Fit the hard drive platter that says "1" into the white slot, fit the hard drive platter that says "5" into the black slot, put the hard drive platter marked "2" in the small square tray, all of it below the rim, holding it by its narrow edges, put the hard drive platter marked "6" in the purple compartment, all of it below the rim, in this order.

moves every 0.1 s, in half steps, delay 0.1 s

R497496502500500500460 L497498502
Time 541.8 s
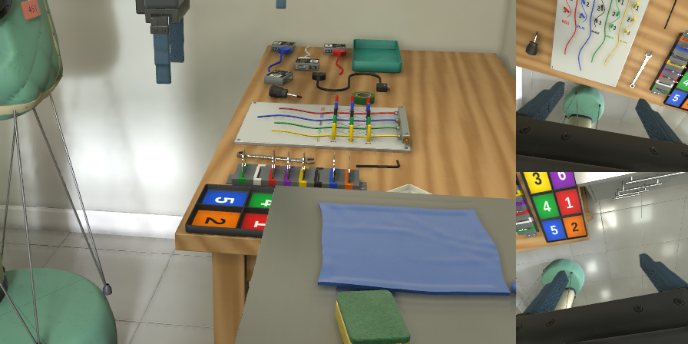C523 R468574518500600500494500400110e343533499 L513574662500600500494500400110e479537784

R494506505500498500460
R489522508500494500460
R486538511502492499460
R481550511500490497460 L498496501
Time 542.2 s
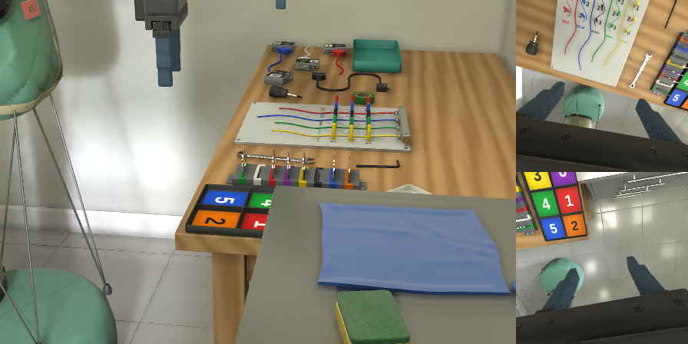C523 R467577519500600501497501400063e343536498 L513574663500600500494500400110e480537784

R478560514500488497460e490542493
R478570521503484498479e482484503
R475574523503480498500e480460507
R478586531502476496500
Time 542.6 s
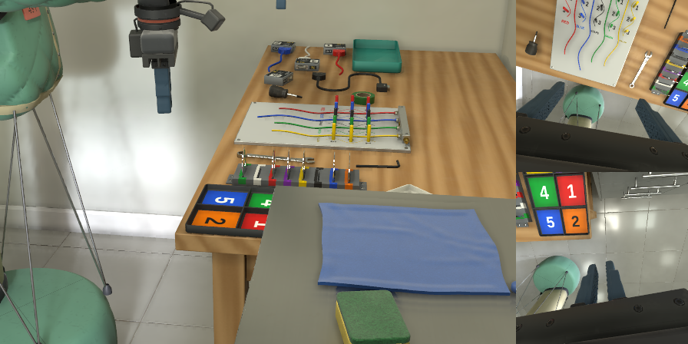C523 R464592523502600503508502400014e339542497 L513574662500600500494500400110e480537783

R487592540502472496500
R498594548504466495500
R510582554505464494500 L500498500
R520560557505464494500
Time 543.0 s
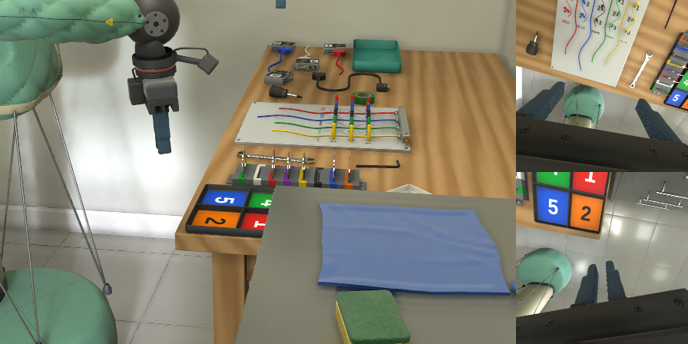C523 R463612532504600505530504405014e337541498 L513574662500600500494500400110e480537783

R529546563504464495500
R536534565504464495500e560686493 L495496504
R539524563505466494500e564676505
R548512564504464492500e577664517
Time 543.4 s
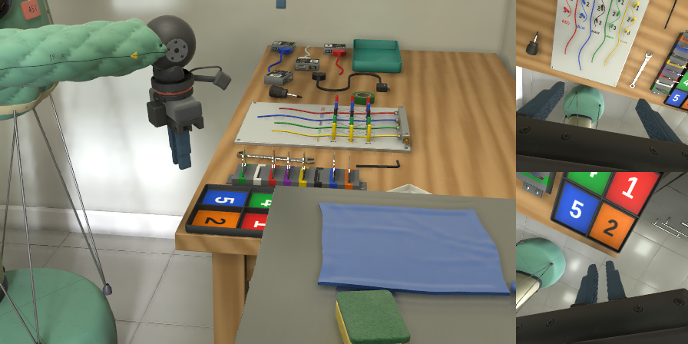C523 R469622544506599510555505416014e345566495 L513574662500600500494500400110e480537784

R552508566504464495500e593650528
R558500572504464495500e601628535
R561496572504462495500
R561496572504462495500
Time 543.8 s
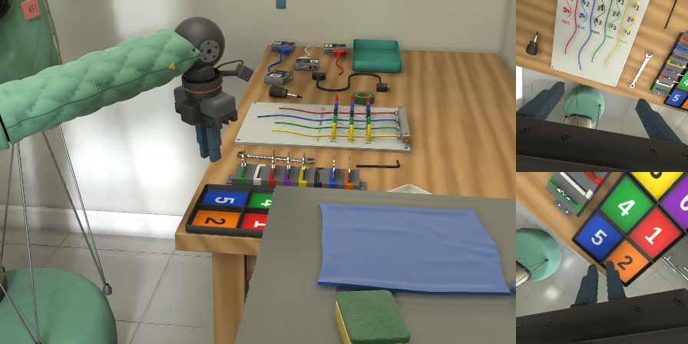C523 R481624559507599516576505435014e362595500 L513574663500600500494500400110e480537784

R560496570504464492500
R561494572504464492500
R560494570504464495500e595540544
R558496569504464495500e592528544
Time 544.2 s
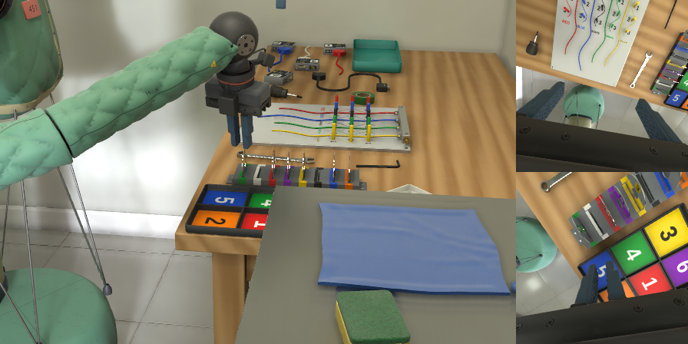C523 R495624574506598521591503458014e382610509 L513574663500600500494500400110e480537784

R555498564504466495500e584522543
R547504557504470495500e565506531
R536510545504476495500e548496522
R525514531502484496500e533504518
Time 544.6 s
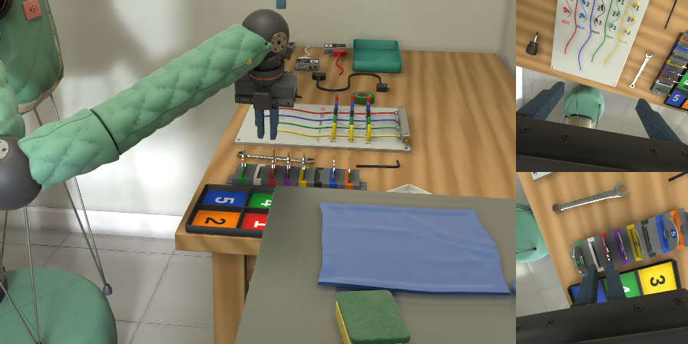C523 R507625588503597524598501482014e399613517 L513574663500600500494500400110e480537783

R512516516500492497500
R505512506
R500504503502500499500
hold
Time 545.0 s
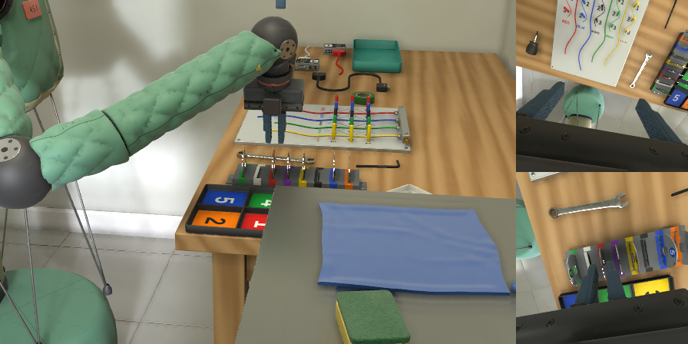C523 R509629590503597525599500488014e402614519 L513574662500600500494500400110e480537783

hold
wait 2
R497494502
R495494504
hold
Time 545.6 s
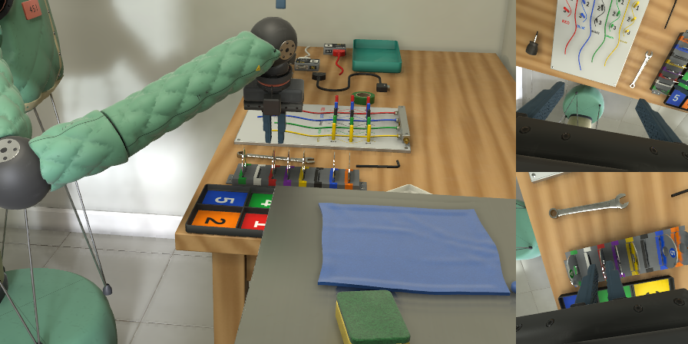C523 R509628591503597526599500487014e402614519 L513574662500600500494500400110e480537783

hold
R500516503
R501536502
R500552500
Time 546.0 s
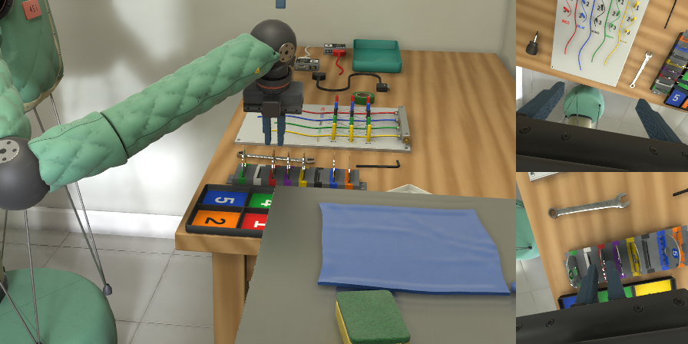C523 R509631591503597526599500487014e402614519 L513574663500600500494500400110e480537783

R498556501
R498546501
R500528503
R498510501
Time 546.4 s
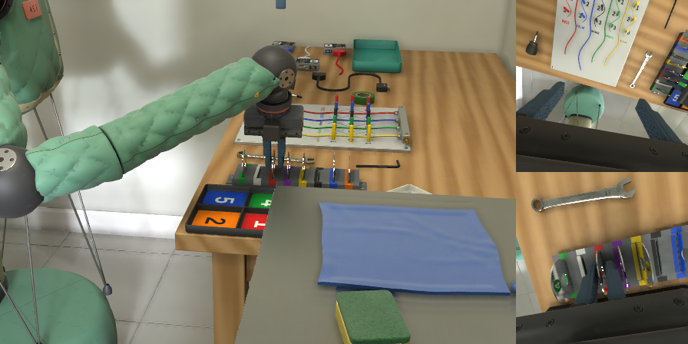C523 R509642591503597526599500487014e399618519 L513574662500600500494500400110e480537783

hold
R498496501
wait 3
R498496501498500501486
hold
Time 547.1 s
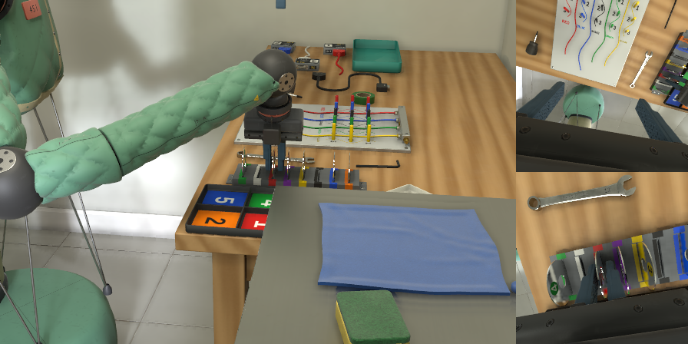C523 R510643591503597526599500487014e399618519 L513574662500600500494500400110e480537783

hold
hold
R498492501
R497482502
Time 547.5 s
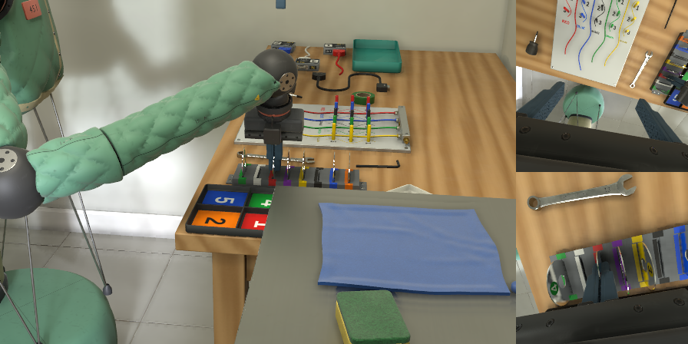C523 R510643591503597525599500487001e399618519 L513574663500600500494500400110e480537783

R498474504
R500472503
R494470502
R482468503
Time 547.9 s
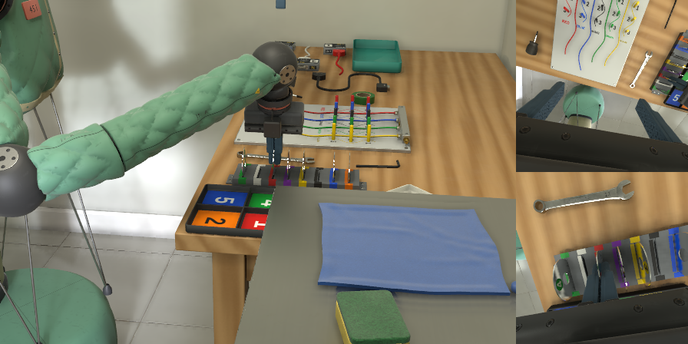C523 R510639591503597525599500487001e400617519 L513574663500600500494500400110e480537783

R472476506
R463490507
R465502506
R480510503
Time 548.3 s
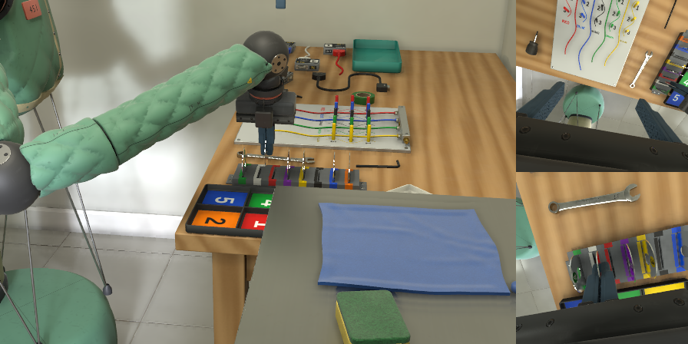C523 R504635591503597525599500487001e397615517 L513574662500600500494500400110e480537783

R492510503 L500498503
R500506503
R500502503
hold
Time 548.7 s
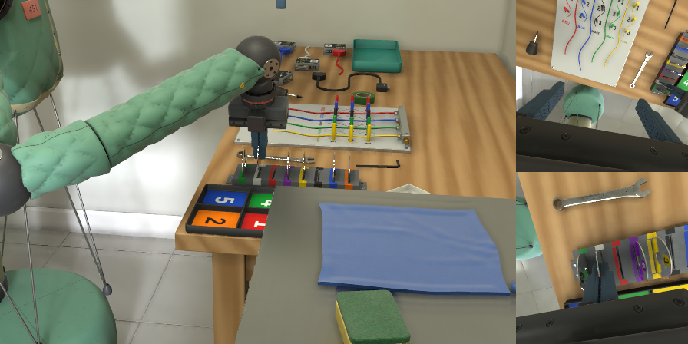C523 R502637592503597525599500487001e395616516 L514574663500600500494500400110e480537783

hold
R497496500
hold
hold
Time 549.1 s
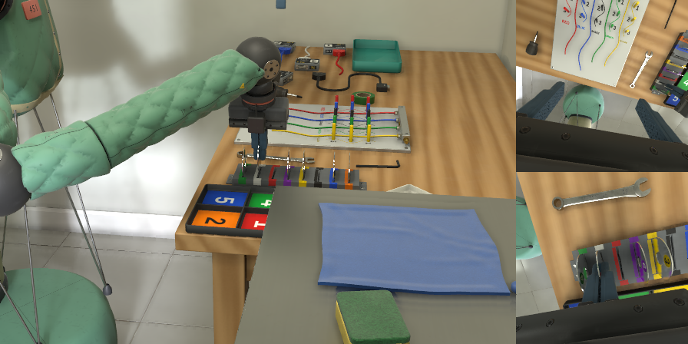C523 R502638592503597525599500487001e395616516 L513574663500600500494500400110e480537783

R500500503
R500502503
R500506503502498499500
R497508502
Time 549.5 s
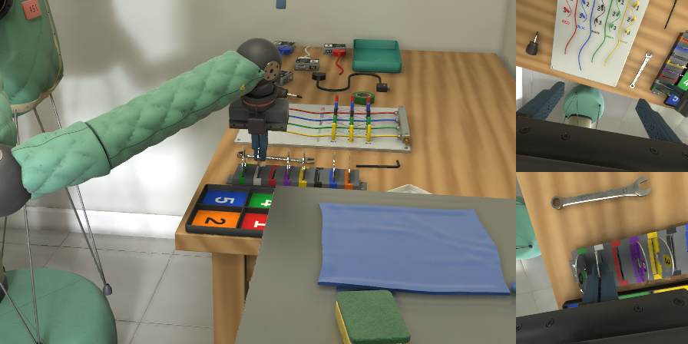C523 R502638592503597525599500487001e395616516 L513574663500600500494500400110e480537783

R497512502
R498516501
R498512501
R498506501
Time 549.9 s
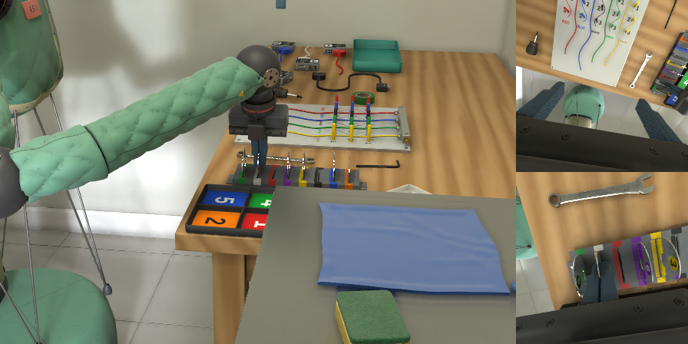C523 R502642592503597526599500488001e394617516 L513574663500600500494500400110e480537783

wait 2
R500498503
hold
R498498501499500498513
hold
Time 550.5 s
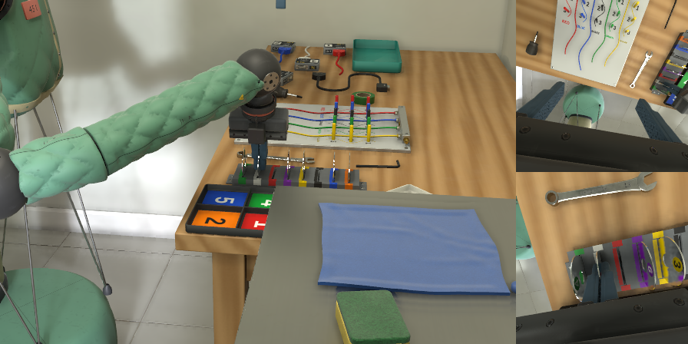C523 R502643591503597526599500488001e393617516 L513574663500600500494500400110e480537783

hold
hold
R497494502
R498480504
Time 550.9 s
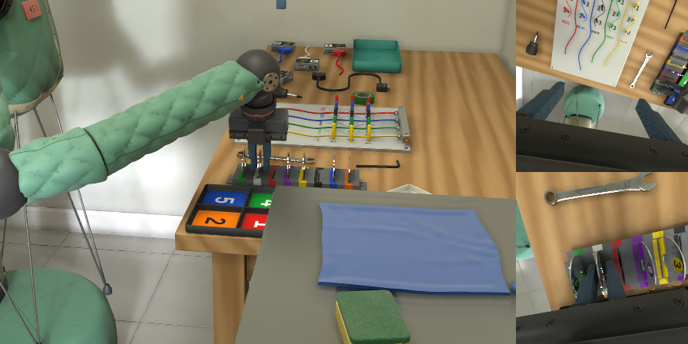C523 R502643591503597526599500488014e393617516 L514574663500600500494500400110e480537783

R500462503
R498442501
R501430502
R513436500
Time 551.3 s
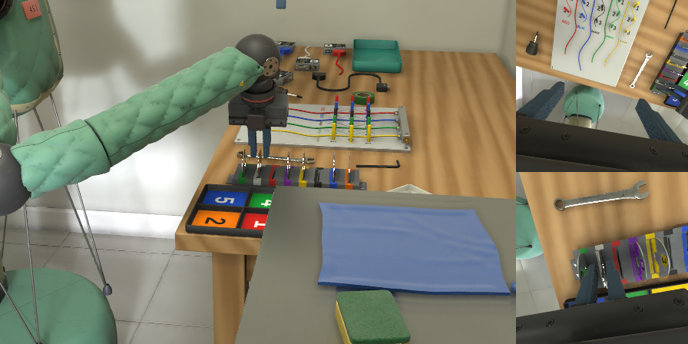C523 R502634592504597526599499488014e395615516 L513574663500600500494500400110e480537783

R529448499
R555468494
R578484492
R594494490
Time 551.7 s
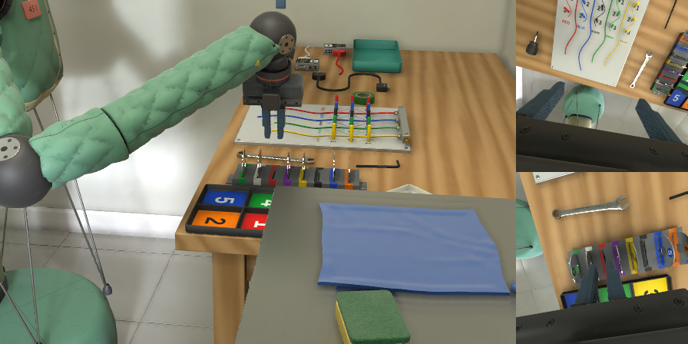C523 R511626590503597526599500488014e402613519 L513574663500600500494500400110e480537783

R598496487
R593498488
R578502492
R558516494
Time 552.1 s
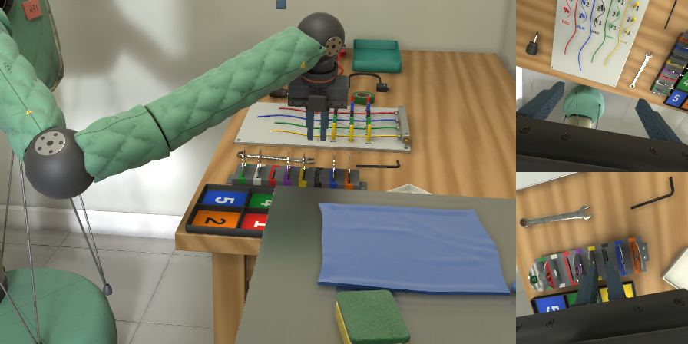C523 R532626588503597526599500488014e418613528 L514574663500600500494500400110e480537783

R538532497
R516544498
R503550500
R498548501
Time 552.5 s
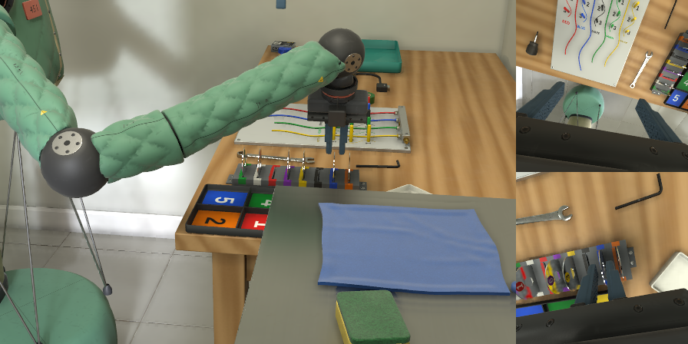C523 R539634587503597526599500488014e423615533 L513574663500600500494500400110e480537783

R498542501
R498528501
R498516501
hold
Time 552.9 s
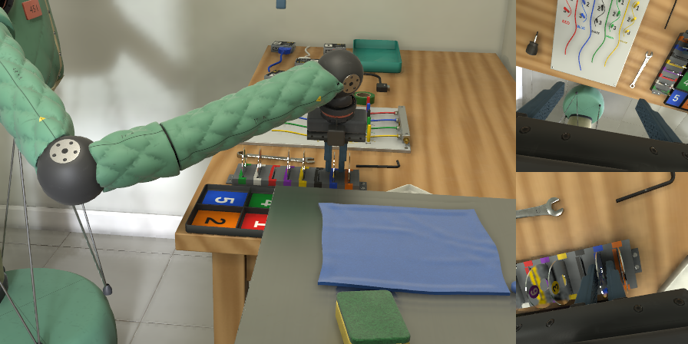C523 R539642587504597526599500488014e421619533 L513574663500600500494500400110e479537783

hold
hold
R498496501500500500486
hold
hold
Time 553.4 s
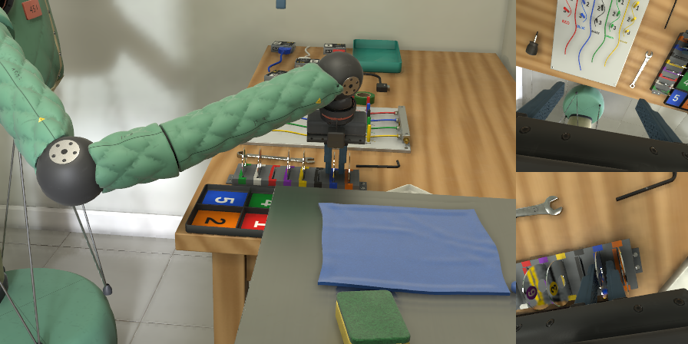C523 R539643587503597526599500488014e421619533 L513574663500600500494500400110e480537783

hold
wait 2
R500492503
R500482503
R500474503500500500500
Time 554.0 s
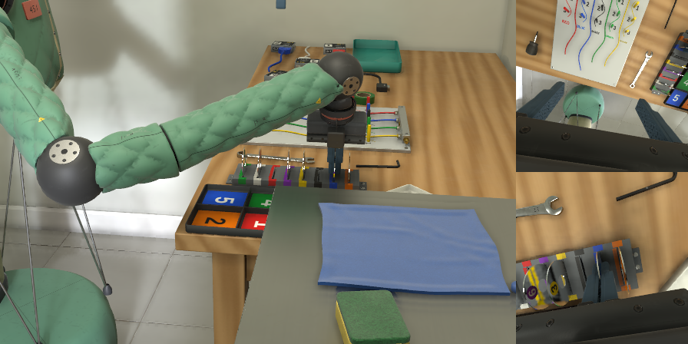C523 R539643587503597526599500488001e421619533 L513574663500600500494500400110e480537783

R498470501
R492468503
R484468505
R472476506
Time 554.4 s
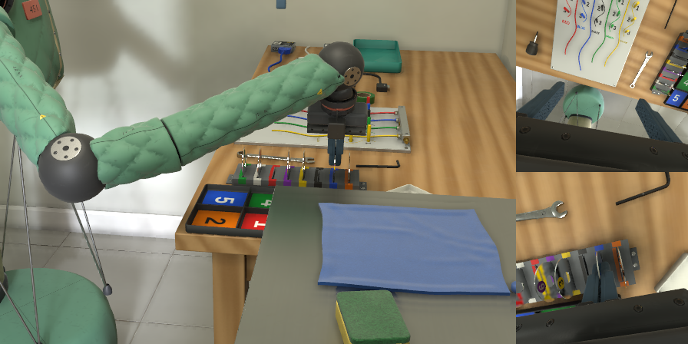C523 R539638587503597526599500488001e421617533 L514574663500600500494500400110e480537783

R462490506
R465502506
R481508504
R494508505
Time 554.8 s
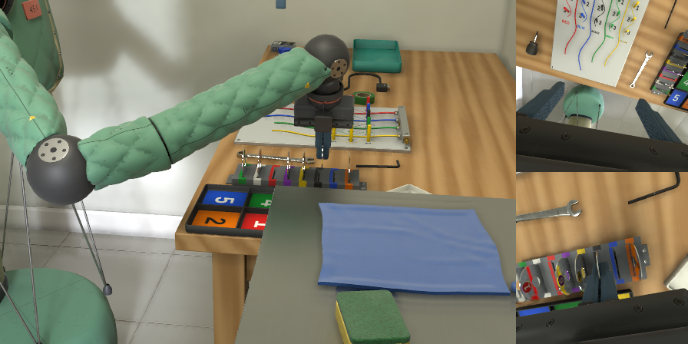C523 R532636588503597526599500488001e417617530 L513574663500600500494500400110e480537783

R498506504
R498502501
hold
hold
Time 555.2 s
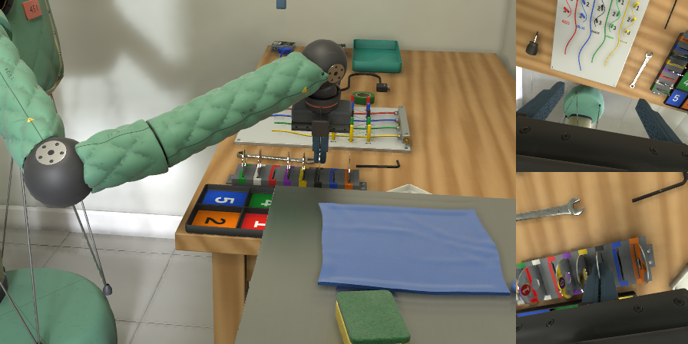C523 R532638588503597526599500488001e416618530 L514574663500600500494500400110e480537783

hold
hold
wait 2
R499496506
hold
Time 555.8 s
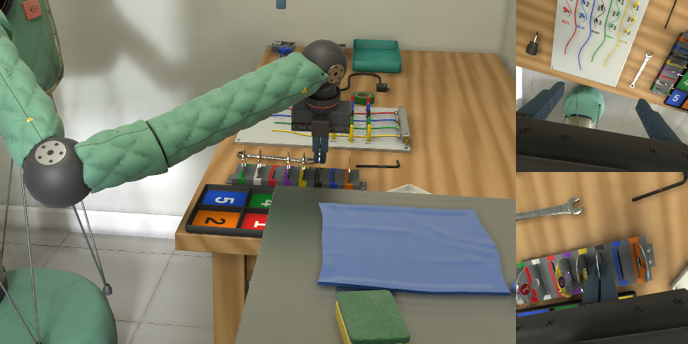C523 R532638588503597526599500488001e416618529 L513574663500600500494500400110e480537783

R500496503
hold
hold
R496500501
R496504501
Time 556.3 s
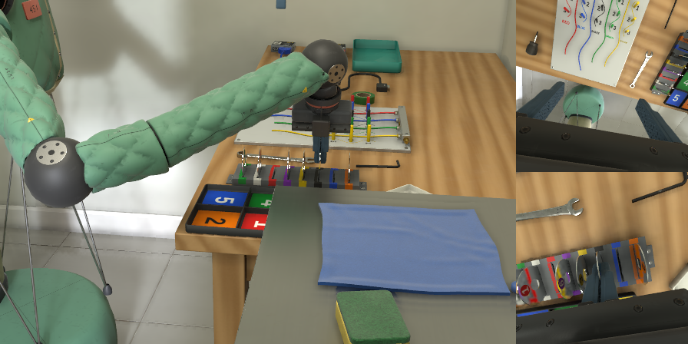C523 R532638588503597526599500488001e417618530 L513574663500600500494500400110e480537783

R498506501
R498508501
R498512501
R498516501
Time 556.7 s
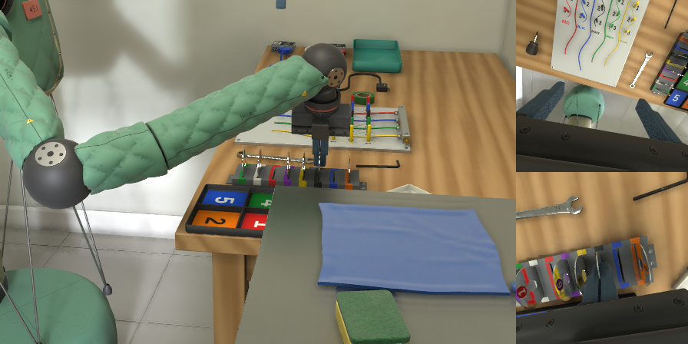C523 R532640588503597526599500488001e416619530 L513574663500600500494500400110e480537783

R498512501
R498508501
hold
hold
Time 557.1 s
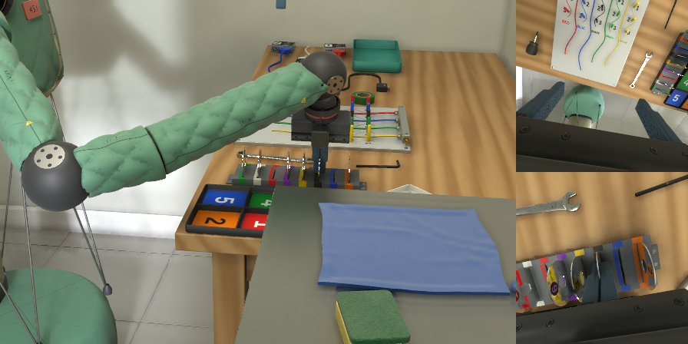C523 R532643588503597526599500488001e415620530 L513574663500600500494500400110e480537783

R498498504500502500513
hold
hold
R498496501
R498492501 L497496502
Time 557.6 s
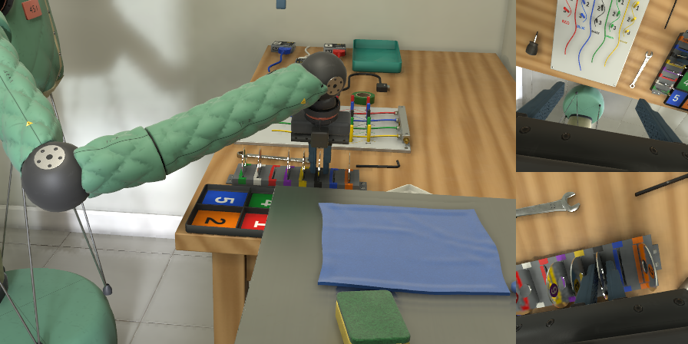C523 R532644588503597526599500487014e415620530 L514574663500600500494500400110e480537783

R498478501
R497460502e518484504
R497446502
R498442501
